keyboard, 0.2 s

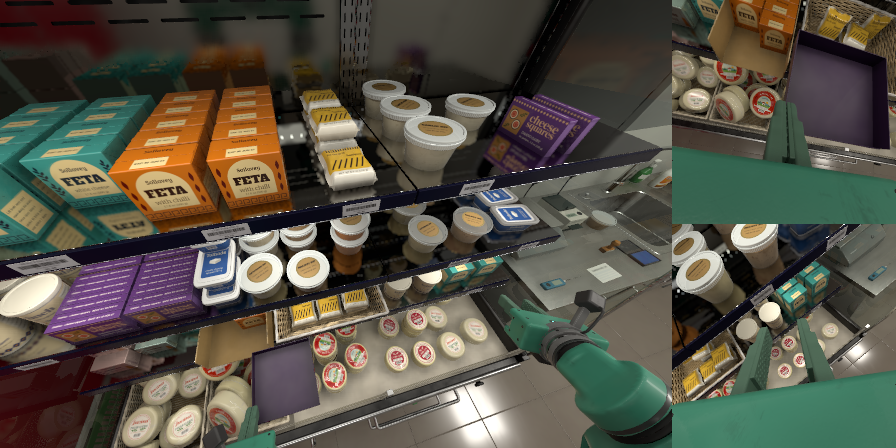R 379 467 201, 19 60 78, 97 0 -24, 34. L -174 614 31, -18 69 70, 97 0 25, 0. Base. Camera 1141, 0 74 67, 100 0 0

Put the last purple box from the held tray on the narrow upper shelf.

L> d5 f3 s1
